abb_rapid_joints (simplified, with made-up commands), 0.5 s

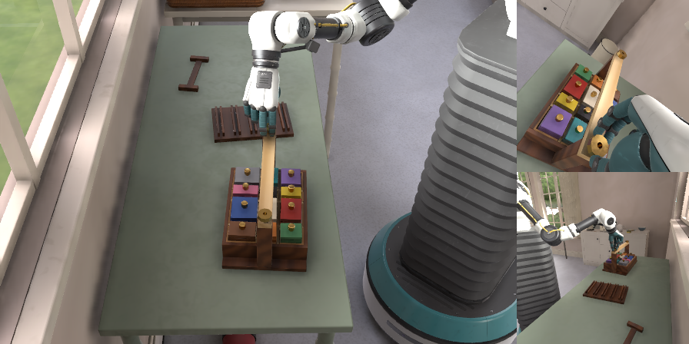R joints 27 33 85 52 -83 -33, 536 -383 184, -1 0 -100, 83 56 -1, 20, tips 13 30 124, 24 65 125, 6 63 125, -10 40 62, -21 40 56. Torso joints 427. Base. Camera 1321 266 1030, -54 -47 -70, -66 75 0
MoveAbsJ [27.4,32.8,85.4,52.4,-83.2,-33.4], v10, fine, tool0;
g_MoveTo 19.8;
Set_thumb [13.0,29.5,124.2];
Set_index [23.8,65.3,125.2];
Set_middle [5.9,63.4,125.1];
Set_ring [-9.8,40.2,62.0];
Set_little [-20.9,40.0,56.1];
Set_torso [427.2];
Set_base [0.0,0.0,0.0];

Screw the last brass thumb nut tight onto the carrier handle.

MoveAbsJ [22.6,16.5,93.6,-1.5,-83.1,27.6], v500, fine, tool0;
g_MoveTo 4.9;
Set_thumb [17.4,41.0,121.1];
Set_index [22.8,58.9,123.3];
Set_middle [5.8,58.3,123.4];
Set_ring [-9.7,41.1,57.1];
Set_little [-21.1,40.3,52.6];
Set_base [-0.1,0.0,0.0];
